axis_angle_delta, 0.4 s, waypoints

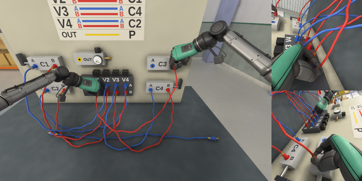R 672 -193 285, 56 2 -83, -2 100 0, 0, tips 18 39 123, 18 56 125, 6 44 64, -9 41 57, -21 40 52. L 672 223 120, 56 -1 -83, 1 100 0, 0, tips 18 -37 124, 17 -54 126, 7 -44 65, -10 -41 57, -22 -41 52. Base. Head 0 28. Camera 122 0 497, 84 0 -54, 0 -100 0

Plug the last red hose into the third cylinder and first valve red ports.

right position: 0.6 -0.3 0.1; rotation: -0.10 -0.68 -0.73 0.8; gripper: 0.0; thumb: 0.1 3.3 -1.8; index: 0.6 -3.4 -2.0; middle: 0.0 0.1 -0.2; ring: -0.1 0.1 -0.1; little: 0.0 0.0 -0.1
left position: 0.4 0.3 0.2; rotation: 0.14 -0.71 0.69 0.6; thumb: 0.2 -3.5 -1.8; index: 0.7 3.7 -2.2; middle: 0.0 -0.1 -0.2; ring: 0.0 -0.2 -0.1; little: 0.0 0.0 -0.1
base: 0.0 0.0 0.0
